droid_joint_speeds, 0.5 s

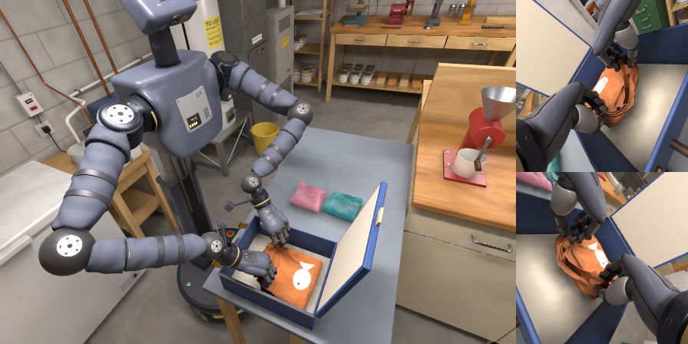R joints 58 61 -101 110 13 -28 55, 467 -209 78, 14 0 -99, 79 61 11, 5, tips 17 39 123, 21 58 125, 4 59 125, -12 54 122, -27 55 110. L joints 67 8 -114 100 14 -69 91, 441 -83 81, 14 3 -99, -89 45 -11, 2, tips 15 -41 122, 21 -57 124, 4 -58 124, -12 -55 122, -28 -56 109. Torso joints 822. Base. Camera 737 -539 854, -46 62 -64, 84 53 -9

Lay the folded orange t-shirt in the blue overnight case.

[-0.16, 0.00, 0.06, -0.02, -0.18, 0.02, 0.10, 1.00, 0.000, 0.000, 0.000, 0.000, 0.000, 0.000, 0.000, 0.000, 0.000, 0.000, 0.000, 0.000, 0.000, 0.000, 0.000, -0.09, -0.03, -0.05, -0.05, -0.10, -0.01, 0.06, 1.00, 0.000, 0.000, 0.000, 0.000, 0.000, 0.000, 0.000, 0.000, 0.000, 0.000, 0.000, 0.000, 0.000, 0.000, 0.000, 0.001, 0.000, 0.000, 0.000]
